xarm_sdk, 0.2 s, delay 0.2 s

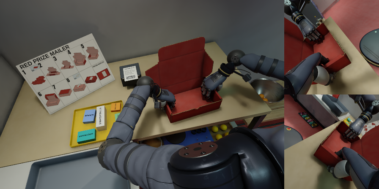R 500 -104 16, 1 -6 -100, -7 100 -6, 3, tips 16 40 123, 21 59 123, 4 59 124, -12 58 121, -27 65 109. L 501 142 17, 1 11 -99, -3 99 11, 4, tips 16 -38 123, 20 -56 123, 4 -57 122, -13 -61 120, -27 -63 109. Base. Camera 7 307 739, 66 -8 -75, -26 -96 -13
right.set_servo_cartesian([500.1, -104.4, 16.2, -176.6, 0.5, -176.2])
right.set_gripper_position(30)
right.move_thumb(16.3, 40.5, 123.3)
right.move_index(20.9, 58.9, 123.3)
right.move_middle(4.4, 58.8, 123.6)
right.move_ring(-12.3, 57.6, 121.0)
right.move_little(-26.9, 64.5, 108.7)
left.set_servo_cartesian([500.7, 142.3, 16.9, 173.6, 0.5, -178.5])
left.set_gripper_position(32)
left.move_thumb(15.6, -37.6, 122.7)
left.move_index(19.7, -55.8, 123.2)
left.move_middle(4.3, -56.7, 122.5)
left.move_ring(-12.6, -61.3, 120.1)
left.move_little(-27.1, -62.9, 108.8)
base.move(0.0, 0.0, 0.0)

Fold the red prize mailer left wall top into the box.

right.set_servo_cartesian([499.1, -105.9, 3.0, -176.1, -0.2, -176.1])
right.set_gripper_position(0)
right.move_thumb(19.4, 70.3, 108.2)
right.move_index(20.3, 46.8, 119.2)
right.move_middle(4.6, 54.7, 122.1)
right.move_ring(-12.7, 55.3, 120.1)
left.set_servo_cartesian([502.5, 141.5, 0.1, 172.2, -0.1, -178.5])
left.set_gripper_position(0)
left.move_thumb(19.6, -66.6, 108.7)
left.move_index(19.7, -43.9, 118.4)
left.move_middle(4.3, -51.7, 121.4)
left.move_ring(-12.6, -60.3, 120.1)
left.move_little(-27.1, -62.2, 108.8)
